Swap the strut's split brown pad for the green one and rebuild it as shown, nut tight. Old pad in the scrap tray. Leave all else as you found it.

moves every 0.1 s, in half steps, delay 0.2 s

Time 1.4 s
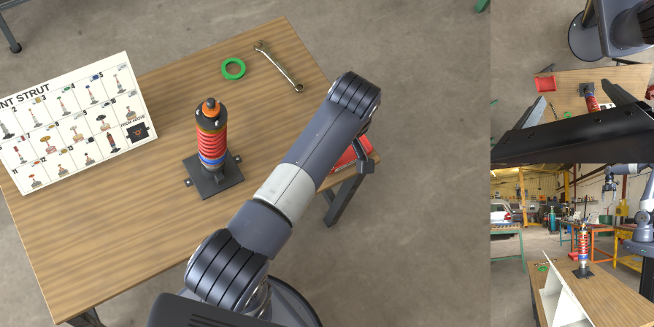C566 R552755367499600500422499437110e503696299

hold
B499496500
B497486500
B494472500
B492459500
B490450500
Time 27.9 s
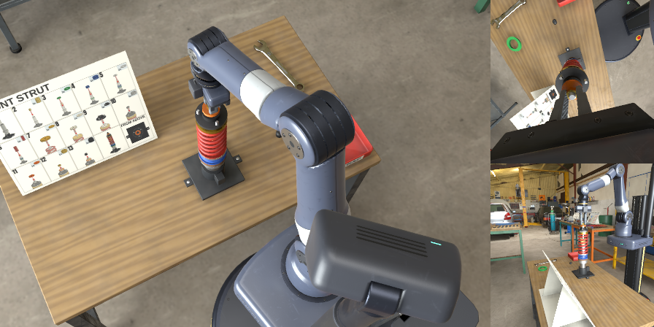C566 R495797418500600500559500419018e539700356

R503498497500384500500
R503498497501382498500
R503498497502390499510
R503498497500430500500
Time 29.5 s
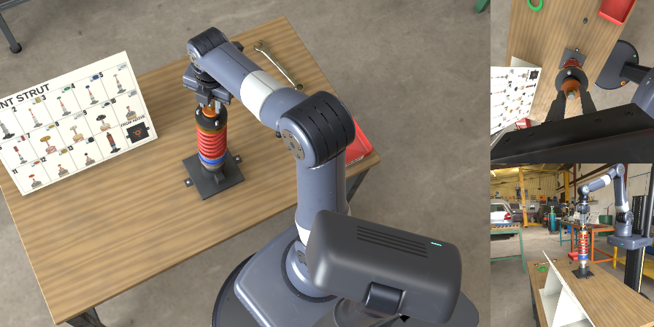C566 R495796417500600500580500439028e539700356

R500498500501614502500
R500500500501614502500
R502500499500616500500
R502500499500616500500
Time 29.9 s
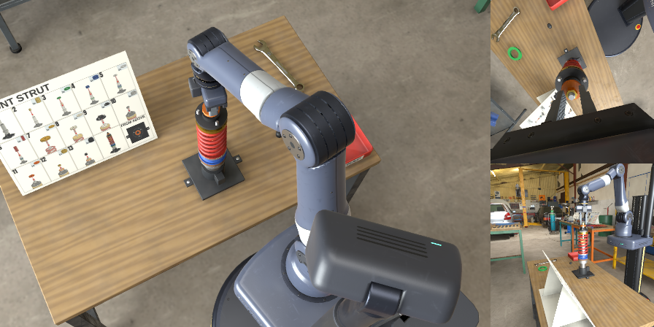C566 R495796417500600500494500400028e539700356

R501498498501616502500
R501498498501616502500
R502498499499616502500
R500500500499616502500
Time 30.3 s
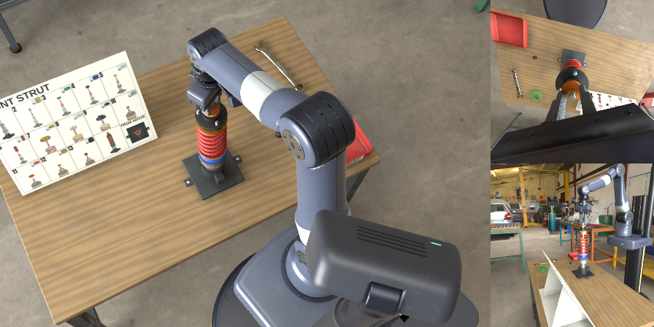C566 R495796417500600500420500440028e539700356

R502500499500618500500
R502500499500616500500
R500498500500616500500
R502498499501614502500
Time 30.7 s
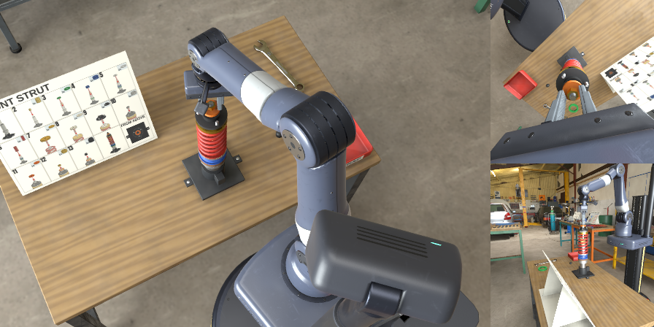C566 R495796417500600500401500514028e539700356

R502500499501614502500
R502500499501618502500
R500500500500614500500
R502498499500616500500
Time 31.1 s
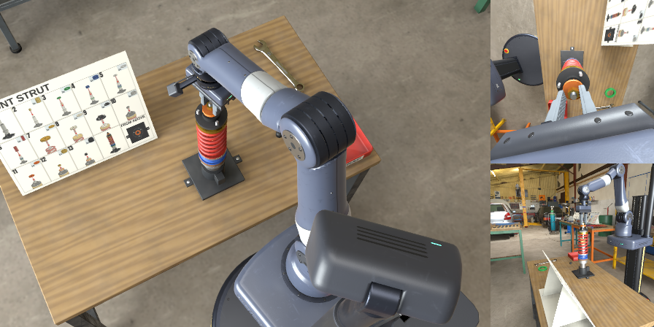C566 R495797417500600500446500584028e539700356

R502498499501606502500
R502498499501568502500
R502500499500524500500
hold
